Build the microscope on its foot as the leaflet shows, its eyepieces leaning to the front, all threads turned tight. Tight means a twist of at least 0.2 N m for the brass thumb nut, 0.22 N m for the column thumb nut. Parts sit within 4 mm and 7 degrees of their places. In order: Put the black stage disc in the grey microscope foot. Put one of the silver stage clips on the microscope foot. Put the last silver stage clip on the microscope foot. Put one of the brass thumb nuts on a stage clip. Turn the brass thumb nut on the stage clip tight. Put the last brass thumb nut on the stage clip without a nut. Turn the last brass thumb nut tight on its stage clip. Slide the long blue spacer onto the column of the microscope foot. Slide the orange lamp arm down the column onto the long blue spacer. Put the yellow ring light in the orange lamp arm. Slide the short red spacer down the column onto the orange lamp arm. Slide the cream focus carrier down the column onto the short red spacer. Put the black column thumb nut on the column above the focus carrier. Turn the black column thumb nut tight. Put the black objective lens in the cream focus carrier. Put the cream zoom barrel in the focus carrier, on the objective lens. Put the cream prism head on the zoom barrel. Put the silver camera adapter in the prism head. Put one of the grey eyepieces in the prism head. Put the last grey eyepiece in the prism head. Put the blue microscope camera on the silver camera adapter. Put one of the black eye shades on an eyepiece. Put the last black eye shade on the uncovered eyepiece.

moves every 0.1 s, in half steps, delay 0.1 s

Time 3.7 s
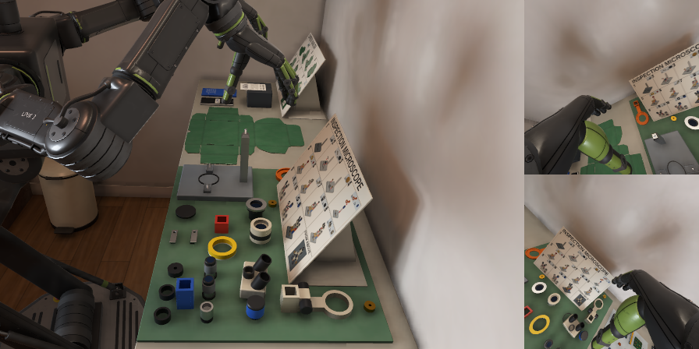C533 R500578435500600500597500524096t515488623i521606624m504606625r487607622l472604602e442575379 L490584539500600500403500476096t515512623i521394624m504394625r487393622l472396602e419569582

hold
hold
hold
hold
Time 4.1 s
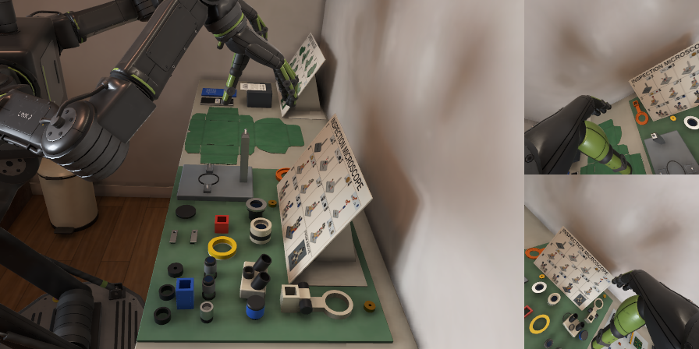C533 R503579435499600499597501524096t515488623i521606624m504606625r487607622l472604602e443575380 L492585539499600500403499476096t515512623i521394624m504394625r487393622l472396602e419570582

hold
hold
hold
R501500506502500500500 L500500502
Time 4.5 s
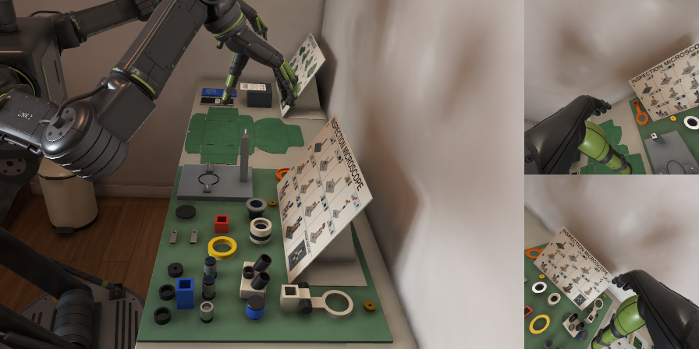C533 R502578435500600500597500524096t515488623i521606624m504606625r487607622l472604602e442575379 L491584539499600500403499476096t515512623i521394624m504394625r487393622l472396602e419569582

R501504515506500501500
R499506522512500501500
R499510531518500502500
R499512539524500503500
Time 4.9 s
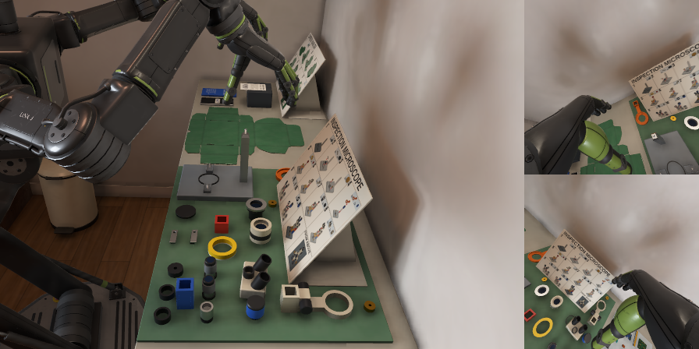C533 R502580438499600506597500524096t515488623i521606624m504606625r487607622l472604602e443577380 L491585539499600500403499476096t515512623i521394624m504394625r487393622l472396602e419570582

R499514549529502507500e500514498
R497518557535502510500e500516498
R493518564542502512500e504524501
R490518571547504517500e504530501
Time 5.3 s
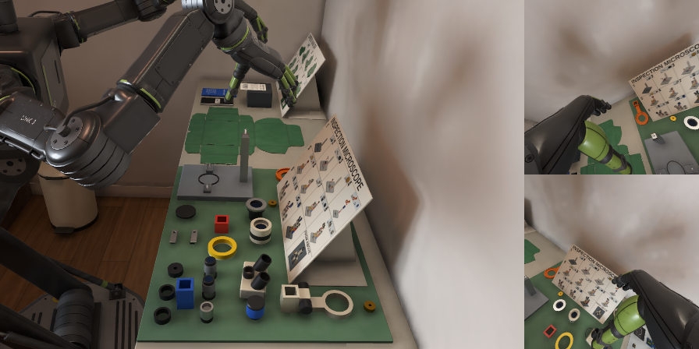C533 R502584452492594533597500522096t515488623i521606624m504606625r487607622l472604602e443581379 L491585539499600500403499476096t515512623i521394624m504394625r487393622l472396602e419570582

R487518575554506525500e500528498
R481516580560508532500e500534498
R478512579565510540500e500540500
R476508579568510551500e501542502
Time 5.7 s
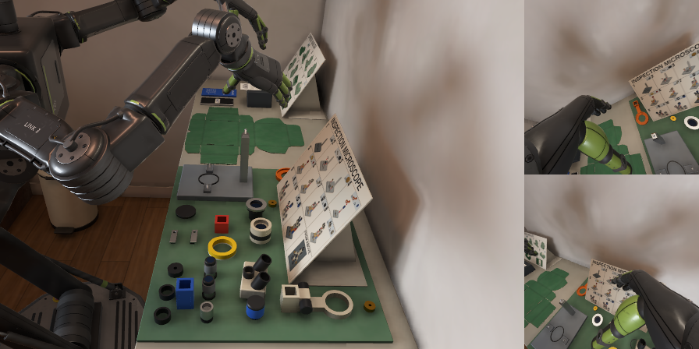C533 R499587470476568570597514520096t515488623i521606624m504606625r487607622l472604602e443588379 L491584539499600500403499476096t515512623i521394624m504394625r487393622l472396602e419570582

R479502571572514560500e500542502
R486498560576518569500e494548499
R495492546578522578500e494548501
R510496529578524588500e490552500
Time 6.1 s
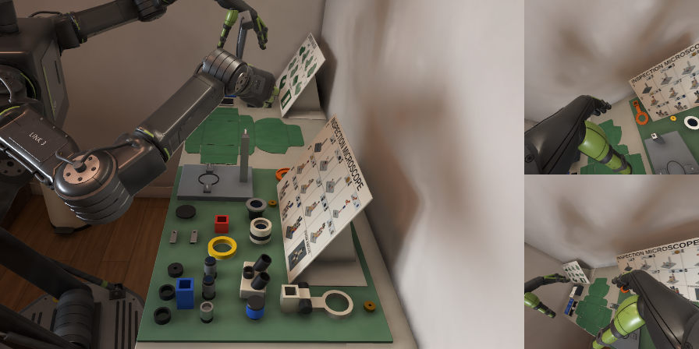C533 R496585485469504595584548525096t515488623i521606624m504606625r487607622l472604602e442597378 L491584539499600500403499476096t515512623i521394624m504394625r487393622l472396602e419569582

R528506511577528594500e488552499
R545518494577532600500
R556540478577534608500
R564570462579538613500
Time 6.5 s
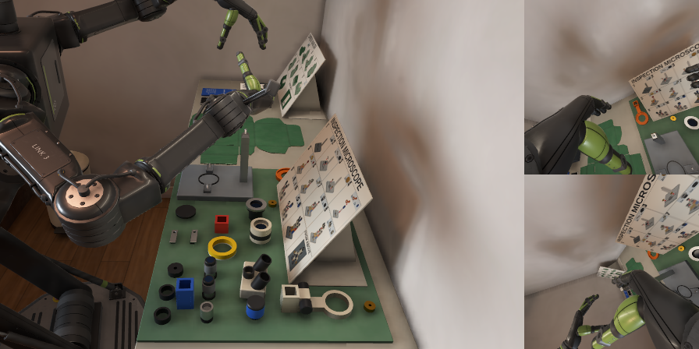C533 R505585485504447584550574545096t515488623i521606624m504606625r487607622l472604602e439609378 L491585539499600500403499476096t515512623i521394624m504394625r487393622l472396602e419570582

R565606449578542617500
R558644437575546620500
R541676429572552622500
R518694422570558621500
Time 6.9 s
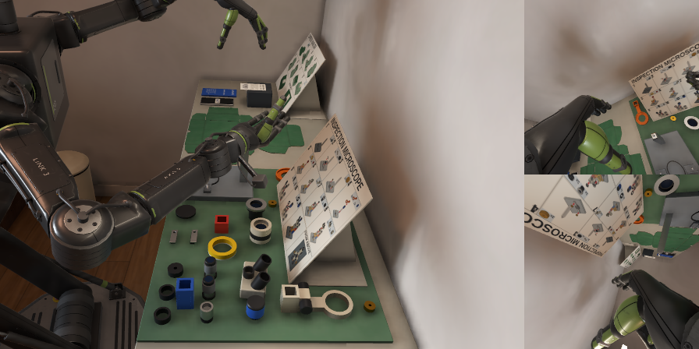C533 R521611471578448535506562579096t515488623i521606624m504606625r487607622l472604602e432620378 L491584539499600500403499476096t515512623i521394624m504394625r487393622l472396602e419570582

R491688422570562615500
R475650431565560601500e481518495
R471598446558552585500
R474548461551544571500
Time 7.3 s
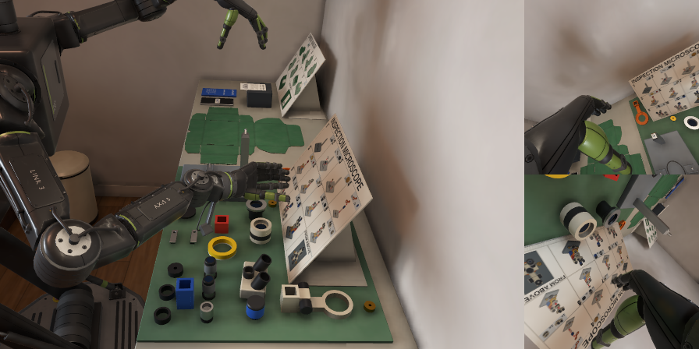C533 R521651453597520485511519597096t515488623i521606624m504606625r487607622l472604602e427625377 L491584539499600500403499476096t515512623i521394624m504394625r487393622l472396602e419569582

R473522475547538562500
R471506485543534555500e510478494
R466500494539532552500e510476492
R462496497536530549500e510478494
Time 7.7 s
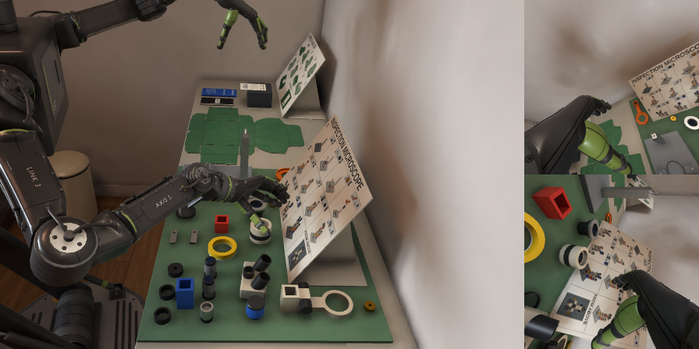C533 R513658448567570477538494592096t515488623i521606624m504606625r487607622l472604602e428621375 L491585539499600500403499476096t515512623i521394624m504394625r487393622l472396602e419570582

R458496503532528547500e506482493
R455494506529524544500
R455490506525522541500
R455488508522518540500
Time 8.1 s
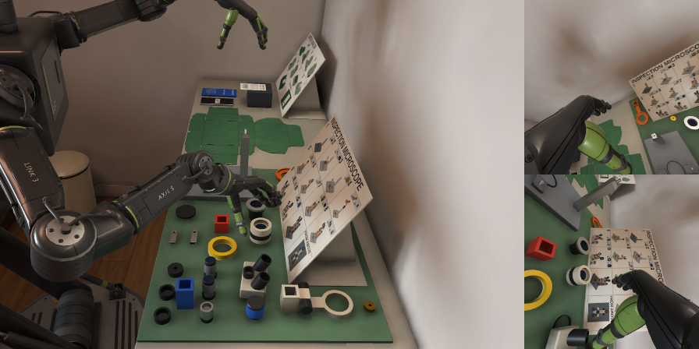C533 R503658448536592485557490581096t515488623i521606624m504606625r487607622l472604602e429618373 L491584539499600500403499476096t515512623i521394624m504394625r487393622l472396602e419570582

R457486508519516535500e505484497
R461488509516514530500e505482495
R465488508514512528500e503488497
R468488507511510523500
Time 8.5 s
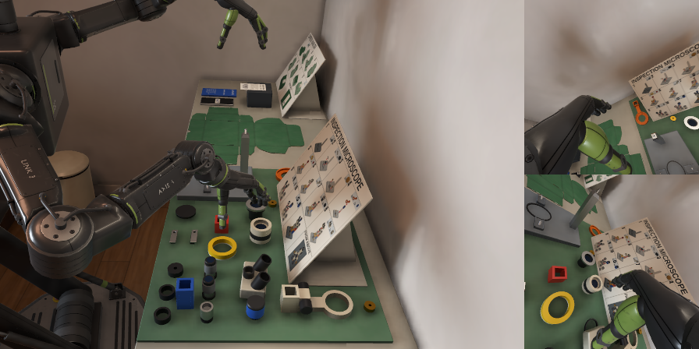C533 R494656451512599495567495574096t515488623i521606624m504606625r487607622l472604602e429614372 L491585539499600500403499476096t515512623i521394624m504394625r487393622l472396602e419570582

R474488506508508518500
R479492503505506515500
R487492503504504509500
R491494502
